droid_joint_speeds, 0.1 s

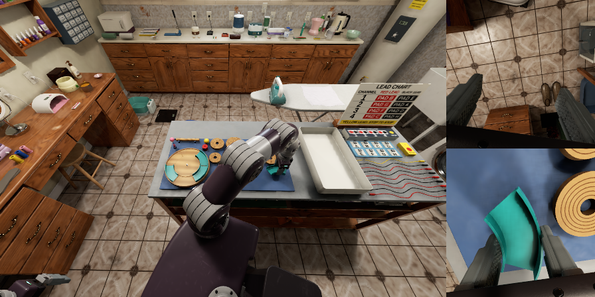R joints 117 54 29 60 0 37 42, -161 -620 65, 0 0 -100, 35 -94 0, 50. L joints -2 24 14 111 0 31 2, 417 173 220, 0 0 -100, 0 100 0, 94. Torso joints 803. Base. Head -69 52. Camera -34 -73 852, 22 -57 -79, -93 -36 0

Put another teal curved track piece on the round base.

[-0.38, -0.58, 0.25, 0.55, 0.00, -0.21, 0.38, 0.52, -0.01, -0.01, 0.00, 0.00, -0.01, 0.00, 0.01, 0.00, -0.001, 0.000, 0.000, 0.00, 0.00, 0.00]
